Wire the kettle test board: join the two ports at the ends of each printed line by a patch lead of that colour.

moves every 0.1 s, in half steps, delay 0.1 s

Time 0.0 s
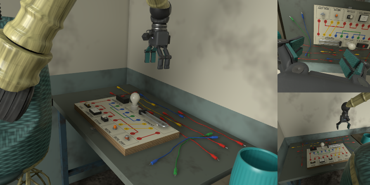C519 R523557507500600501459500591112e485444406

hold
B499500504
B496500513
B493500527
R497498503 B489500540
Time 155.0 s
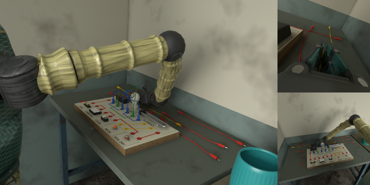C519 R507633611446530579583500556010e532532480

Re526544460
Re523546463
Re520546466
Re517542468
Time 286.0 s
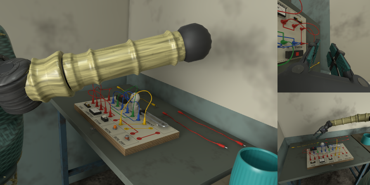C519 R488575575421546541485421560033e541520435

R584522483478456442504e455434575
R581526489476454443500
R578534494473452446503
R572538503469452450500
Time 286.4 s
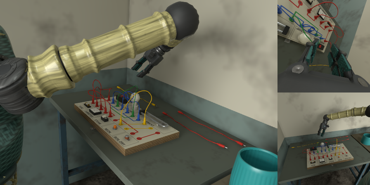C519 R507580571439579508438446557040e533506450

R564544512466450453503
R556552520464448457500
R547558528462446461503e423526639
R536560535461446465500e419544637
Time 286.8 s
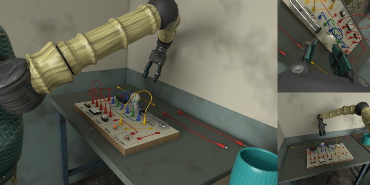C519 R522590572472592471409484537046e519503475

R526564541459444469500e412560638
R517566549458442474500e405574634
R510568553456442478500e403590625
R506568554456442483500
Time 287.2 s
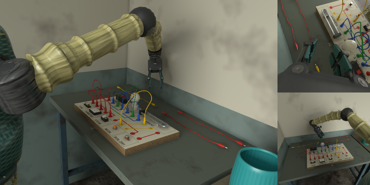C519 R530602580509580441401511499049e502515503

R501570555454442490500e395608602
R500570557452444495500e392614589
R499562552458450498500e411612569
R498552542466460501500e433592542
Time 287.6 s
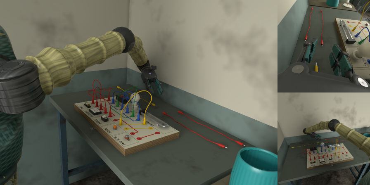C519 R532616591541556428410510457049e481537524

R498536528479474503500e458564522
R496518514490486501500
hold
hold
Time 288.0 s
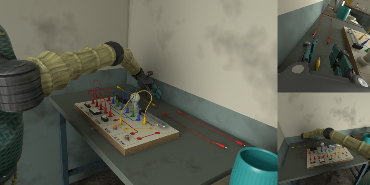C519 R532622597555543429420501439049e472552531

hold
hold
hold
hold
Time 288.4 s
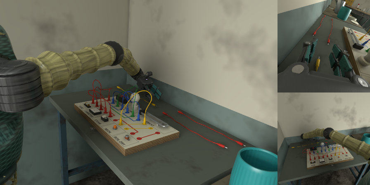C519 R532623597556543429421501439049e472551531

R494514508499492499489
R488528519495484497476
R480540523493480495500
R483544523495482494500
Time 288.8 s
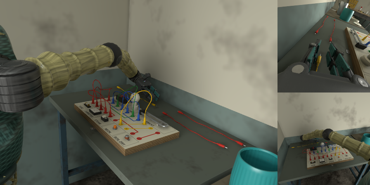C519 R530627600561541432426500433025e470553532

R491540514496488496500
R496534504499494499500
R500516500
hold
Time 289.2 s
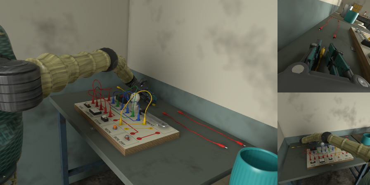C519 R529633602567537436431501428025e465560533

hold
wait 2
R500504500
R500498500
hold
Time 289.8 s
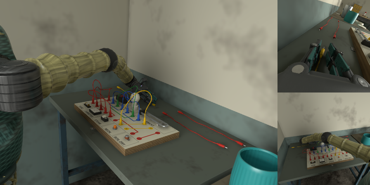C519 R529633602567537436431500428025e465560534

hold
R501494499
R501490499
R501500499
